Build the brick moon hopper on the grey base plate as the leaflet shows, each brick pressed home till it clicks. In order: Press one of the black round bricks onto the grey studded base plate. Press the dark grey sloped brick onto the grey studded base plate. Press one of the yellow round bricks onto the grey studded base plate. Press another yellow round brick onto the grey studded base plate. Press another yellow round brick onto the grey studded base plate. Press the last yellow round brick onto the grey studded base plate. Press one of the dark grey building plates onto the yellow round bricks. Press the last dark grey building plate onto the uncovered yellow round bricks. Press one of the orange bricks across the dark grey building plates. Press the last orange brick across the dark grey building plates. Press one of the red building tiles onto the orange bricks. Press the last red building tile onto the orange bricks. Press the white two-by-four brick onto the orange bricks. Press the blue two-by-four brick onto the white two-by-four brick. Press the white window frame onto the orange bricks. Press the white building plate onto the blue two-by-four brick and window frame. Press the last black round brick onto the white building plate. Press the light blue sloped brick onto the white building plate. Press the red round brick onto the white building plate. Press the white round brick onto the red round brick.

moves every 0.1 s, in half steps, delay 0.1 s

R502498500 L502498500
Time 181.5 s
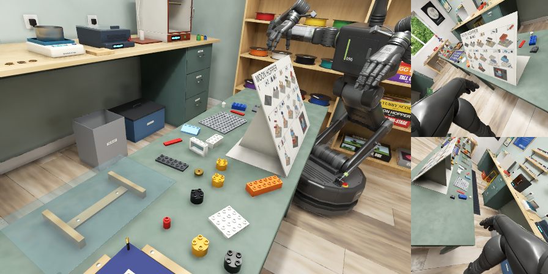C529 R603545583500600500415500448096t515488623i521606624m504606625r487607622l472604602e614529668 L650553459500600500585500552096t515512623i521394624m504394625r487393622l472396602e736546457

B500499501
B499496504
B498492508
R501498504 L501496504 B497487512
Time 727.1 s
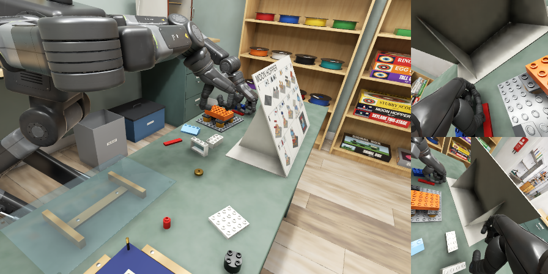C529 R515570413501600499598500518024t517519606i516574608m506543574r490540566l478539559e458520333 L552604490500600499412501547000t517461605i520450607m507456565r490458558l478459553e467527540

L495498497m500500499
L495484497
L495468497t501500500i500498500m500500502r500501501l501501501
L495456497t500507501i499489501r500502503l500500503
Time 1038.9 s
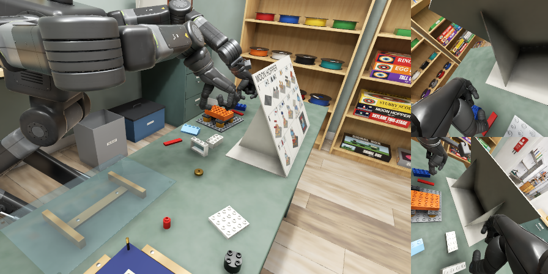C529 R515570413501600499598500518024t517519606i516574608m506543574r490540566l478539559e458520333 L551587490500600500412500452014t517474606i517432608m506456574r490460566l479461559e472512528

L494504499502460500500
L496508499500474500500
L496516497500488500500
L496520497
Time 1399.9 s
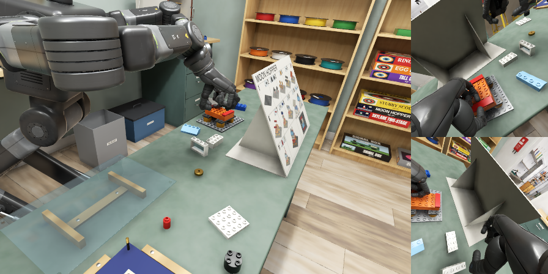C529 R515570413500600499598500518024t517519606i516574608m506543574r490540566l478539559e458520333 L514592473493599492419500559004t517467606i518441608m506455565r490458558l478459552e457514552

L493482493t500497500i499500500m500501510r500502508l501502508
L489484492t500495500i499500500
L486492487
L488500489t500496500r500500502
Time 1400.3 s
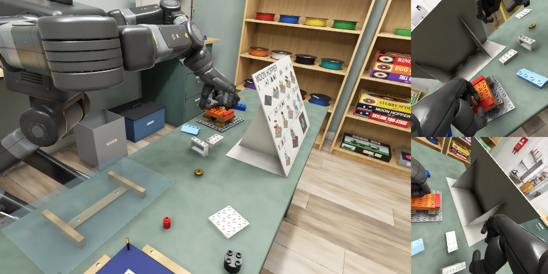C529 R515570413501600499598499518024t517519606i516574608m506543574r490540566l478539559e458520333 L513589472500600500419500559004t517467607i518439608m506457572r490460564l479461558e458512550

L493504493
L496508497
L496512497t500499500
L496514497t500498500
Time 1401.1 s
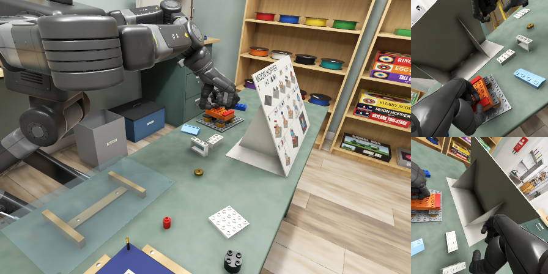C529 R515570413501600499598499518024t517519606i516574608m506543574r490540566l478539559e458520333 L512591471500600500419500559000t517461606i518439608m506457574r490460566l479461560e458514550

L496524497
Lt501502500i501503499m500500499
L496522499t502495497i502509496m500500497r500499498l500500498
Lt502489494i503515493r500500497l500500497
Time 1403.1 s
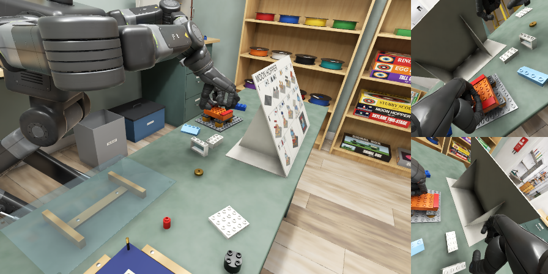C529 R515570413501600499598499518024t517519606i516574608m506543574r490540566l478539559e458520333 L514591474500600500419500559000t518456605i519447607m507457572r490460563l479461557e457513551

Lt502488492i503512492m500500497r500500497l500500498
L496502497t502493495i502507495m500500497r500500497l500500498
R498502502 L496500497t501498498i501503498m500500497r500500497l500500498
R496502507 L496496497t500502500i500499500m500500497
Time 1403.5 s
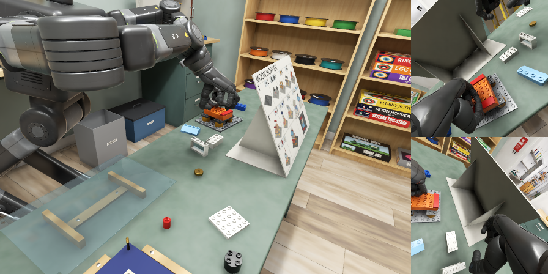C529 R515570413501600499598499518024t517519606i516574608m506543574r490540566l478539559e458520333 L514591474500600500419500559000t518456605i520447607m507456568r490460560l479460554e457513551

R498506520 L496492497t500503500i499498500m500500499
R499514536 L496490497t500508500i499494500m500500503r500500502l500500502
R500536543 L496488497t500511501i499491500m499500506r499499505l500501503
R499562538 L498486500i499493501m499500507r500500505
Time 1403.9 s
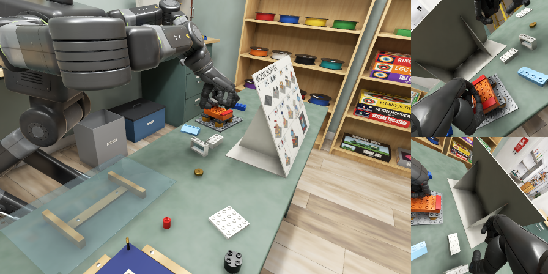C529 R515571417501600499598499517024t517519606i516574608m506543574r490540566l478539559e460520336 L514590474500600500419500559000t518460605i520444607m507457567r491460559l479460554e457512551

R498580522e529538540 L505472505500504500500t500506501i499495501m500500505r500500503l500500502
R496582509e521538529 L517456516500508500500t499508500i498493500r500500502l500500502
R496566501 L538450536500518500500t499510499i498488499r500500502
R496542497 L558462558500526500500t499510500r500500502l501500502e488530522
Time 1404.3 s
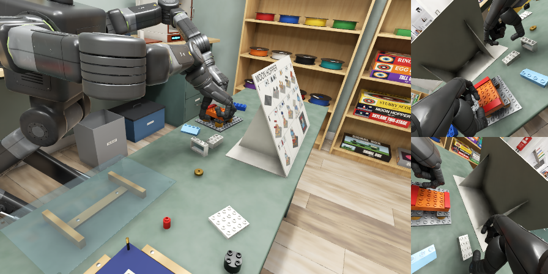C529 R516585423500600499598500517024t517519606i516574608m506543574r490540566l478539559e464527341 L516584475500600500421500561010t518471606i518435608m506457574r490460564l478461557e455510552

R498520498 L577476574500534500500e500566518
L587494586500540500500l500500502e518586503
L588506589500542500500l500500501e533574480
L582520581500540500500
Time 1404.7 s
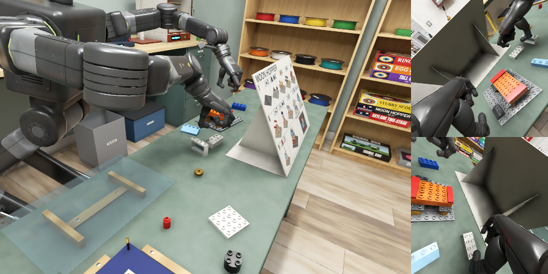C529 R515590423501600499598499517024t517519606i516574608m506543574r490540566l478539559e465530342 L531578490500600500436500577025t517481606i517425607m507457574r490460566l479461559e454518555

L568532567500534498500
L548552548500524498500
L527556530500514498500
L510542512
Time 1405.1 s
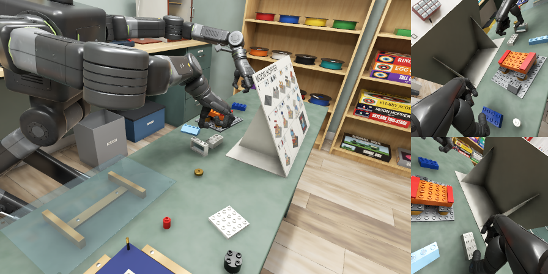C529 R515590423501600499598500518024t517519606i516574608m506543574r490540566l478539559e464530342 L546584504499600499455501589025t517481606i517425607m507457574r490460566l479461560e462528548

L500522502502502498500
hold
L496502497
hold
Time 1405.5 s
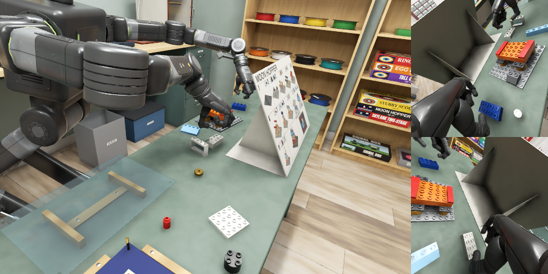C529 R515590423501600499598499518024t517519606i516574608m506543574r490540566l478539559e464530342 L548590506500600499458500591025t517481606i517425607m507457574r490460566l479461560e464532545

hold
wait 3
L494498499
hold
L496498499
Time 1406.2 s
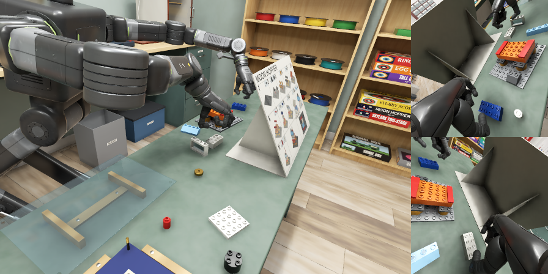C529 R515590423501600499598500518024t517519606i516574608m506543574r490540566l478539559e464530342 L548591506500600500458500591025t517481606i517425607m507457574r490460566l479461560e464532545

L496498497
hold
hold
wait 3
R498510498
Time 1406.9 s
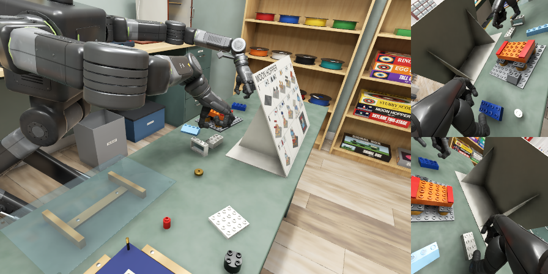C529 R515590423501600499598500518024t517519606i516574608m506543574r490540566l478539559e464530342 L548590506500600500458500591025t517481606i517425607m507457574r490460566l479461560e464532545

R500518498
R498528498
R498534498
R498536500500498500500
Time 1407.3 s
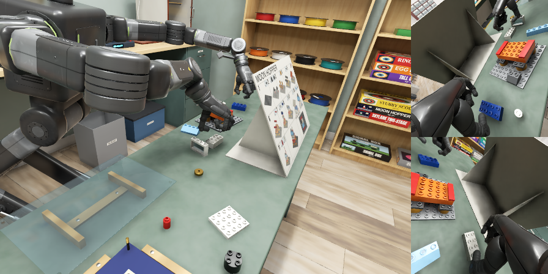C529 R516594423501600499598500518024t517519606i516574608m506543574r490540566l478539559e465531342 L548590506500600500458500591025t517481606i517425607m507457574r490460566l479461560e464532545

R498532500t500502500i500497500
R498524498t500504500i500495500
R496518497
Rt500503500i500495500
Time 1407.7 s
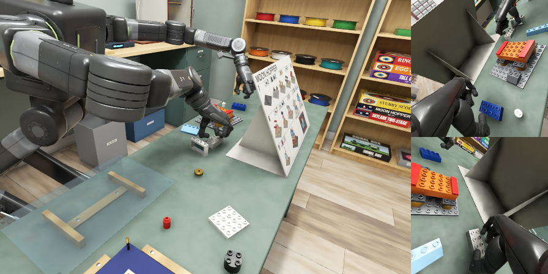C529 R516600423500600499598500519020t517522606i517571608m506543574r490540566l478539559e465535342 L548590506500600500458500591025t517481606i517425607m507457574r490460566l479461560e464532545

Ri500495500
R498502498t501503500i501495500
Rt501503500i501495500
Rt500500499i500499499
Rt500503499i500497498m500500498r500500498l501500499
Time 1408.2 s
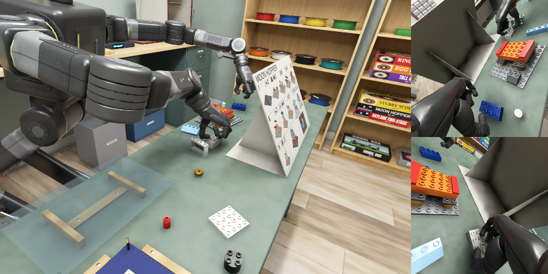C529 R516600423501600499598500518016t517524607i518566608m506543574r490540566l478539559e465536343 L548590506500600500458500591025t517481606i517425607m507457574r490460566l479461560e464532545

Rm500500497r500500497l501500497
Rt500504499i501495499m500500497
Rm500500497r500500497l501500497
Rt500501499i500497499m500500499r500500499l501500500
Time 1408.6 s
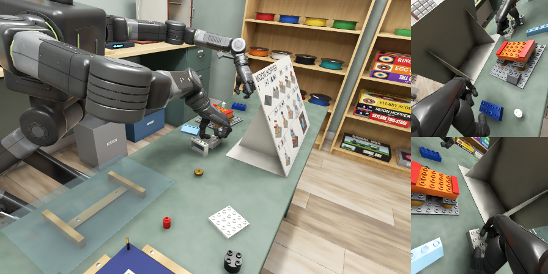C529 R516600423501600499598500518015t517525607i517567608m506543571r490540563l479539556e465536343 L548590506500600500458500591025t517481606i517425607m507457574r490460566l479461560e464532545

Rt500500499i500500499m500500502r500500501l500500502
Rt500499500i500501500m500500502l500500502
Rt500498500i500502500
Rr500500501
hold
Ri500502500
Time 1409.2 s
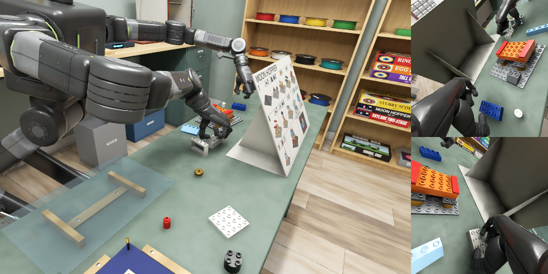C529 R516601423500600499598500518018t517523607i517569608m506543572r490540565l479539558e465536343 L548590506500600500458500591025t517481606i517425607m507457574r490460566l479461560e464532545

R498502498t500501500m500500501l500500501
Rt500505500i500495500m500500503r500500502l500500502
Rt500505500i500495500
R496502497t500505500i500495500
R496504497t500501499i500499499m500501500
Rt500503498i501496498m500500497r500500497l500500498
hold
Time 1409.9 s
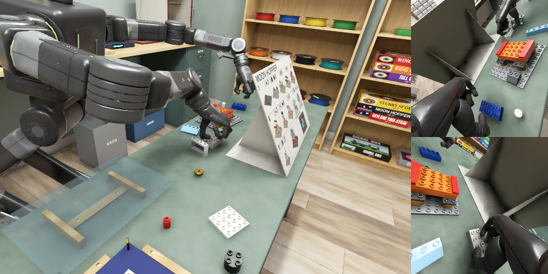C529 R516600423501600499598500518015t517525607i517567608m506543574r490540566l479539560e465536342 L548590506500600500458500591025t517481606i517425607m507457574r490460566l479461560e464532545

Rt501504498i501495498m500500497r500500497l501500497
Rt500504499m500500497r500500497l501501497
Rm500500497
Rm500500497r500500497l500500498
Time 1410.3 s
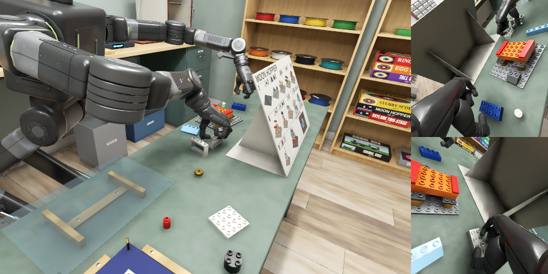C529 R516601423501600499598500518015t517525607i517567608m506543571r490540563l479539556e465536342 L548590506500600500458500591025t517481606i517425607m507457574r490460566l479461560e464532545

Rm500500497r500500497l500500498
hold
Rm500500497r499501498l500501498
hold
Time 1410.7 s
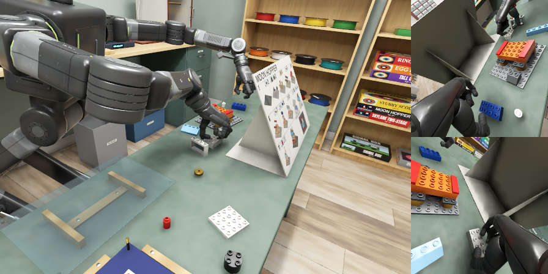C529 R516601423501600499598500518015t517525607i517567608m506543566r490540559l479540553e465536342 L548590506500600500458500591025t517481606i517425607m507457574r490460566l479461560e464532545

hold
R498500498m500501499r500501499l500501499
R498494500
R498486500
R497472505
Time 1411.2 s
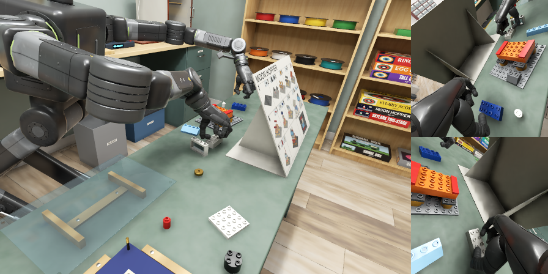C529 R516600423500600499598500518015t517525607i517567608m506544564r490542557l478541552e465536342 L548590506500600500458500591025t517481606i517425607m507457574r490460566l479461560e464532545

R499446526500502500500e523468537
R499420557500504498500i500497499r500501500e536454564
R501416598500506500500t500502499i500498500m500500501l500500501e551456604
R501432627500508500500t501500501i500500502m500499510r500498509l501498508e555468635
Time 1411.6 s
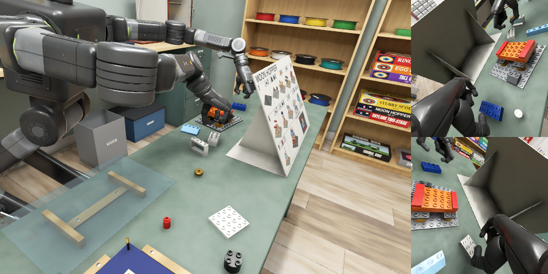C529 R516588431501600499599499516009t517529606i518563606m506544564r490542557l478541552e467530347 L548590506500600500458500591025t517481606i517425607m507457574r490460566l479461560e464532545

R502462643500508500500t500503501i500497502e549484656
R503484641500508500500t500504501i500496501e535496662
R501498610500506500500i500495500
R497500556500504498500t500504500i501495500
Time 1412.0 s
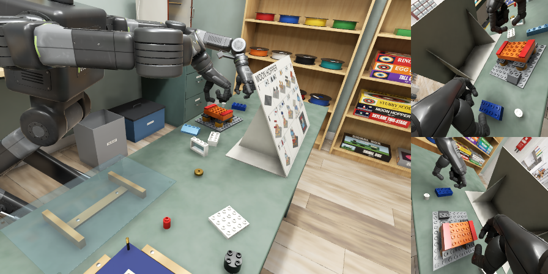C529 R517581459500600499599500511004t517532607i518559608m506543574r490540566l479539560e476525373 L548590507500600500458500591025t517481606i517425607m507457574r490460566l479461560e464532545

Ri500495500
Rt500503500i501495500
Rt500503500i500495500
Rt500503500
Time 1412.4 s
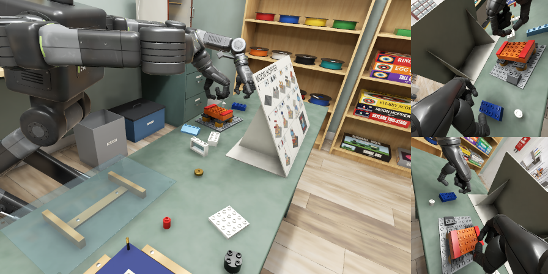C529 R517580463501600499600499510000t517536607i519554608m506543574r490540566l479539560e477525380 L548590506500600500458500591025t517481606i517425607m507457574r490460566l479461560e464532545

R496500499t500503500 L495500497
R496492497t500504499i500499499
R497482493t500499499i499505499
R497464473t500493500i499511499
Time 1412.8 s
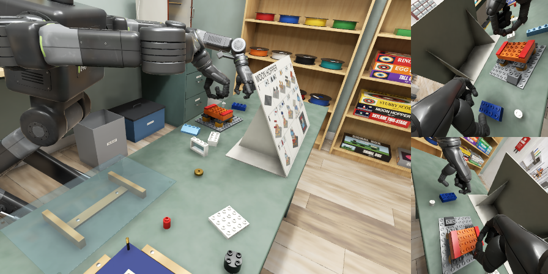C529 R517579463501600499599499510000t517539607i519552608m506543574r490540566l479539560e477525380 L548590506500600500458500591025t517481606i517425607m507457574r490460566l479461560e464532545

R496452450500498500500t500488501i498515500
R495456411500494500500t499484500i498517500
R495472383502492500500t499487501i498513500e479488402
R492490364502492502500t499491501e468500386
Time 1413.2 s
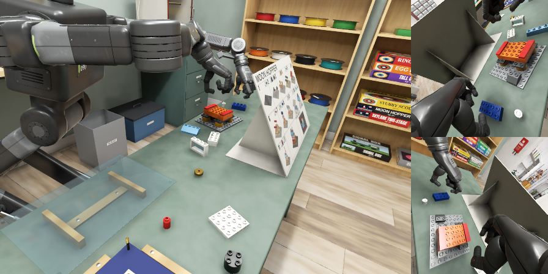C529 R517571451501600499599499513017t517525607i517570608m506543574r490540566l479539560e475521370 L548590506500600500458500591025t517481606i517425607m507457574r490460566l479461560e464532545

R492506364502492502500t500496500e460508392
R493536389500494502500t500499499
R494564419500496502500
R495586454
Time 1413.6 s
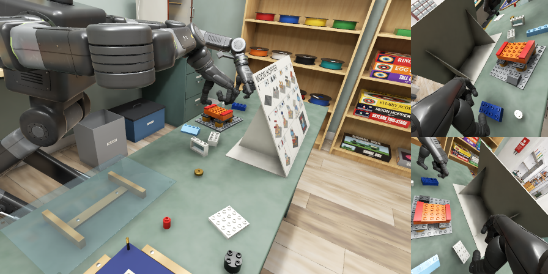C529 R516574427500600500599500517025t517519607i516575608m506543574r490540566l479539560e466522346 L548590506500600500458500591025t517481606i517425607m507457574r490460566l479461560e464532545

R498590481500498500500
R497568495e511532516
R498540498
R498516498
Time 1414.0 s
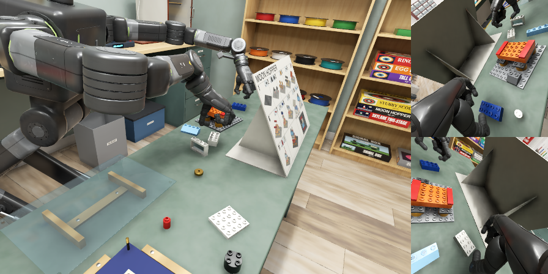C529 R516589423500600500598500518024t516519607i516575608m506543574r490540566l479539560e464531341 L548590506500600500458500591025t517481606i517425607m507457574r490460566l479461560e464532545

hold
hold
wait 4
R496494497
R496486499500498500500
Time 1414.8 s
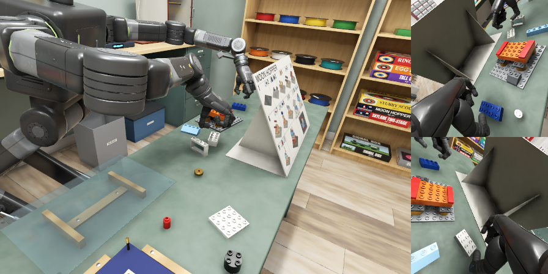C529 R516590423500600500598500518024t516519607i516575608m506543574r490540566l479539560e464532341 L548590506500600500458500591025t517481606i517425607m507457574r490460566l479461560e464532545

R498470502500490500500
R499462504500480500500
R498466508500466498500
R496482511500456500500
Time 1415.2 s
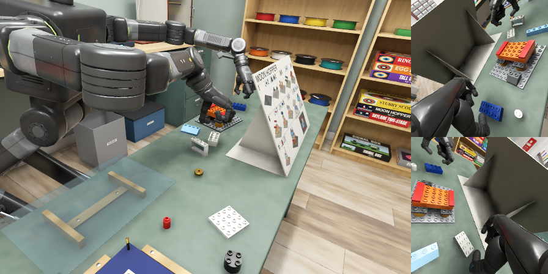C529 R516585424500600500597500525024t516519607i516575608m506543574r490540566l479539560e464529340 L548590506500600500458500591025t517481606i517425607m507457574r490460566l479461560e464532545

R498498512502456500500
R498508510502464500500e506500509
R497528505500478500500
R498540502500490500500
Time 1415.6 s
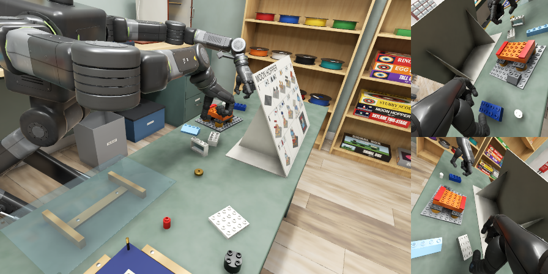C529 R515583426500600500586500551024t516519607i516575608m506543574r490540566l479539560e462529338 L548590506500600500458500591025t517481606i517425607m507457574r490460566l479461560e464532545

R496540499
R496526497
R496512497
R496506497
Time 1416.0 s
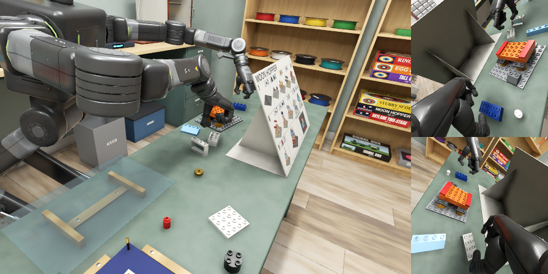C529 R516590427499600500584500555024t516519607i516575608m506543574r490540566l479539560e462532339 L548590506500600500458500591025t517481606i517425607m507457574r490460566l479461560e464532545

hold
hold
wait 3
R498508498
R498518498
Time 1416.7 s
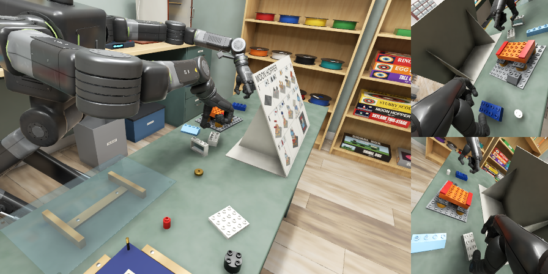C529 R515590427500600500584500555024t516519607i516575608m506543574r490540566l479539560e462532339 L548590506500600500458500591025t517481606i517425607m507457574r490460566l479461560e464532545

R498530498
R498534498
R496536497
R496532497t500502500i500497500
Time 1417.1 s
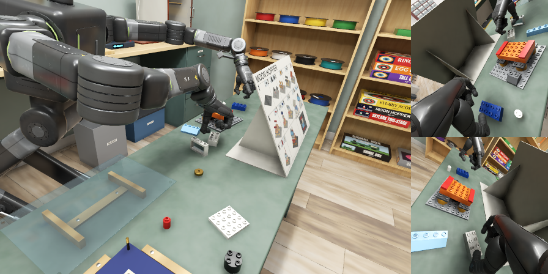C529 R516596426499600500584500555024t516519607i516575608m506543574r490540566l479539560e462535339 L548590506500600500458500591025t517481606i517425607m507457574r490460566l479461560e464532545

R496524497t501504500i501495500
R496516499i501495500
Rt500503500i500495500
R498504498t500502500i500495500
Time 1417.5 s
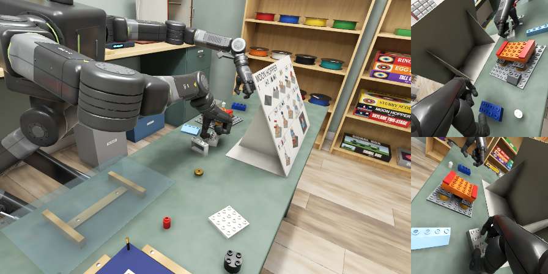C529 R515600427499600500584500555019t517523607i517570608m506543574r490540566l479539560e462538339 L548590506500600500458500591025t517481606i517425607m507457574r490460566l479461560e464532545

R498502498t500503500i501495500
Ri500495500
Rt500500499i500499499
Rt500502498i501497498m500500498r500501498l500500498
Rt500503498i501497498m500500497r500500497
Rt500504499i501495499m500500497r500500497l500500497
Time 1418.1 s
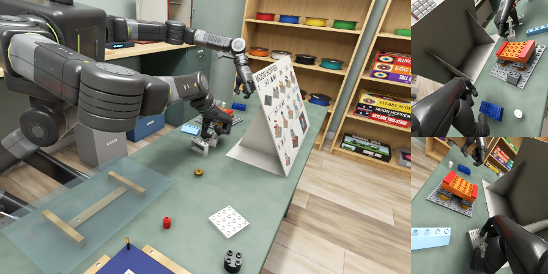C529 R516600427500600500584500555016t517524606i517566608m506543574r490540566l479539559e462538339 L548590506500600500458500591025t517481606i517425607m507457574r490460566l479461560e464532545

Rm500500497r500500497
Rm500500497r500500497l501500498
R498500498m500500497r500500497l501501498
R498496498
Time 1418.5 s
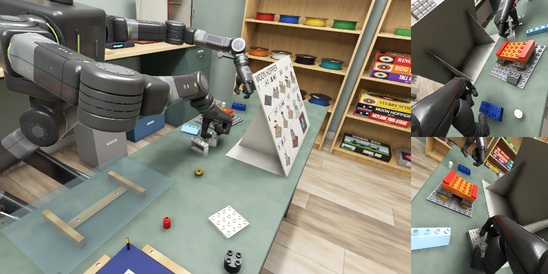C529 R516600427500600500584500555015t517525607i518567608m506543569r490540562l479539556e462538339 L548590506500600500458500591025t517481606i517425607m507457574r490460566l479461560e464532545

R498494498m500500497r500501497l500500498
R496490497e511488516
R496488497m500501498l500500498
R496488497
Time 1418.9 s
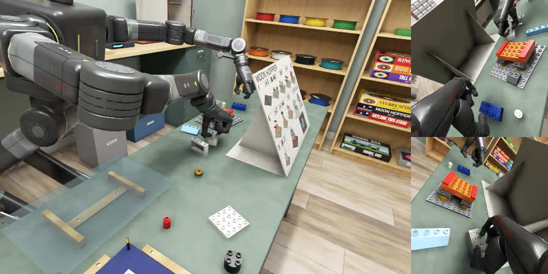C529 R516599426499600500584500555015t517525607i518567608m506544566r490541559l479540554e462537339 L548590506500600500458500591025t517481606i517425607m507457574r490460566l479461560e464532545

R496496499m500501499r499501499l500501499
hold
hold
hold
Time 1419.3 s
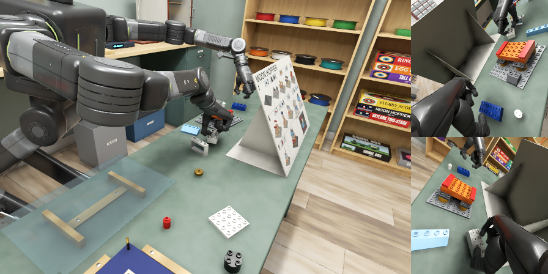C529 R516597426500600500584500555016t517525607i518567609m506545565r490542558l478541552e462535339 L548590506500600500458500591025t517481606i517425607m507457574r490460566l479461560e464532545

R498498498
R498492498
R498486500
R497476504500502498500
R497454524500508498500
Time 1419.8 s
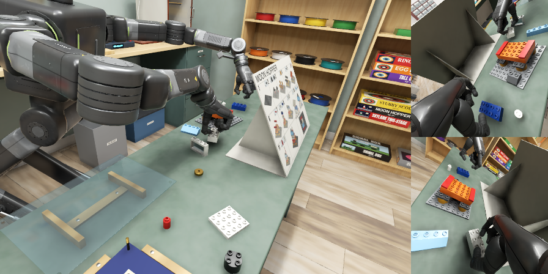C529 R516596427500600500584500555016t517525607i518567609m506545565r490542558l478541552e462535339 L548590506500600500458500591025t517481606i517425607m507457574r490460566l479461560e464532545

R500432551500516500500
R501430590500530500500e557462603
R503444619500540500500e565466643
R503468637500546500500e562480673
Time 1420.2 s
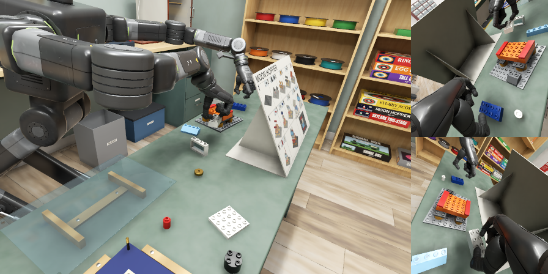C529 R516584436500600500589500545016t517525607i518567609m506545565r490542558l478541552e468529348 L548590506500600500458500591025t517481606i517425607m507457574r490460566l479461560e464532545

R504488633500546500500e546494682
R501500610500538500500e526502658
R499504579500528498500e510506622
R498512542500516498500
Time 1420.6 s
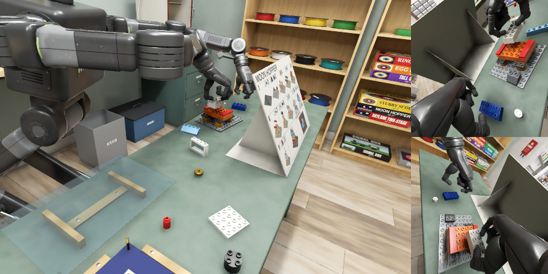C529 R517580463499600500599501516016t517525607i518567609m506545565r490542558l478541552e477526378 L548590506500600500458500591025t517481606i517425607m507457574r490460566l479461560e464532545

R497522516
R498524500
R498518498
hold
